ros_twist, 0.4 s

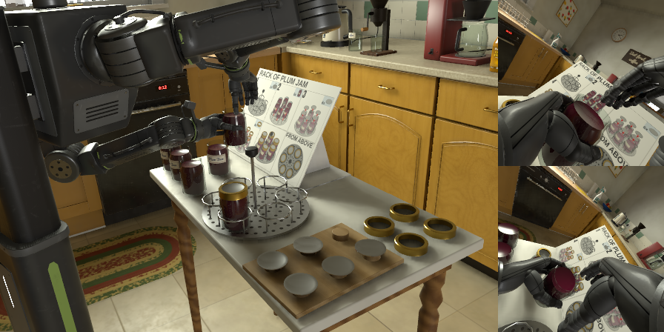R 459 -87 236, 0 0 -100, 88 48 0, 79, tips 13 -6 104, 18 85 105, 3 85 106, -11 83 103, -23 81 89. L 478 -61 177, 64 -74 -18, -76 -65 0, 53, tips 14 -4 104, 17 -69 105, 3 -70 105, -11 -73 102, -24 -74 91. Base. Camera -354 -848 532, 68 62 -39, 65 -75 -7

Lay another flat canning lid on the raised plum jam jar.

right_twist: {linear: {x: -0.091, y: -0.263, z: -0.082}, angular: {x: -0.01, y: 0.00, z: -0.18}}
right_gripper: {position: 0.076}
right_thumb: {thumb_x: 0.000, thumb_y: 0.003, thumb_z: 0.000}
right_index: {index_x: -0.002, index_y: -0.003, index_z: 0.000}
right_middle: {middle_x: 0.000, middle_y: -0.003, middle_z: 0.000}
right_ring: {ring_x: 0.000, ring_y: 0.000, ring_z: 0.000}
right_little: {little_x: 0.000, little_y: 0.003, little_z: -0.001}
left_twist: {linear: {x: -0.005, y: -0.009, z: 0.000}, angular: {x: 0.00, y: 0.00, z: -0.52}}
left_gripper: {position: 0.039}
left_thumb: {thumb_x: 0.000, thumb_y: 0.000, thumb_z: 0.000}
left_index: {index_x: 0.000, index_y: 0.000, index_z: 0.000}
left_middle: {middle_x: 0.000, middle_y: 0.000, middle_z: 0.000}
left_ring: {ring_x: 0.000, ring_y: 0.000, ring_z: 0.000}
left_little: {little_x: 0.000, little_y: 0.000, little_z: 0.000}
cmd_vel: {linear: {x: 0.000, y: 0.000}, angular: {z: 0.000}}
